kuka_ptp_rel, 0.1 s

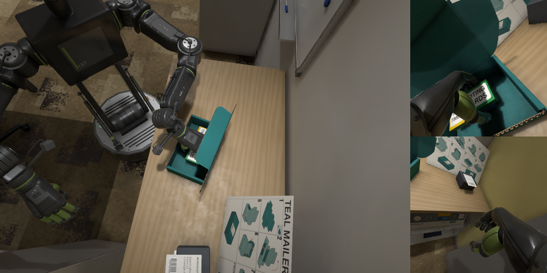R joints 73 57 -46 99 63 -83 27, 561 -316 963, 9 0 -100, 99 9 9, 35, tips 15 21 124, 21 72 125, 4 72 125, -12 72 122, -27 74 109. L joints 88 18 -87 74 48 -88 86, 636 109 851, 4 2 -100, -87 -50 -5, 72, tips 15 -3 125, 21 -90 126, 4 -90 126, -12 -90 122, -27 -91 108. Torso joints 289. Base. Camera 849 -49 1689, -27 26 -93, 61 79 4

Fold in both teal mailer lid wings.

R: PTP_REL {A1 -0.01, A2 0.05, A3 0.02, A4 0.07, A5 0.02, A6 0.00, A7 0.02}
L: PTP_REL {A1 1.31, A2 0.13, A3 0.88, A4 0.27, A5 0.86, A6 -1.31, A7 -0.89}
L: GRIP(71.6)
